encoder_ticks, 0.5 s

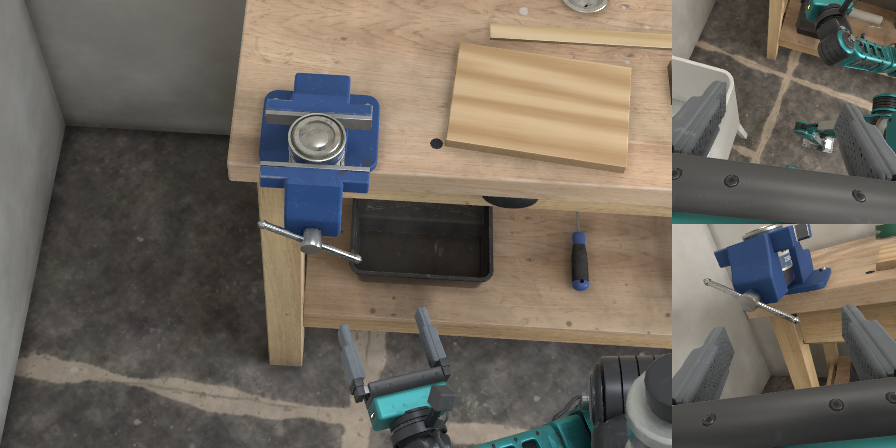R joints -11 14 -21 134 -86 -96 -113, 319 -364 930, 33 -94 4, -94 -33 -9, 94. L joints 69 39 -29 127 -75 89 1, 334 62 1109, 10 -74 -66, -99 -11 -2, 94. Torso joints 129. Camera 385 215 2244, 0 -48 -88, -100 -5 3
1922,2203,1812,3568,1065,951,762,94,2834,2492,1722,3490,1190,3060,2061,94,129

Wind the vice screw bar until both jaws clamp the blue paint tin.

done
